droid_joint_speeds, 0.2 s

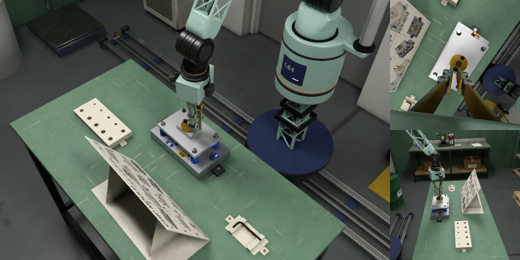R joints -3 38 109 -1 33 71, 756 31 153, 0 -1 -100, -92 -38 0, 11. Torso joints 167. Base. Camera 1390 741 1198, -44 -50 -75, -74 67 -1

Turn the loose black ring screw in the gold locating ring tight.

[0.00, 0.02, -0.04, 0.02, 0.02, 1.51, 1.00, 0.000, 0.000, 0.000, 0.00]
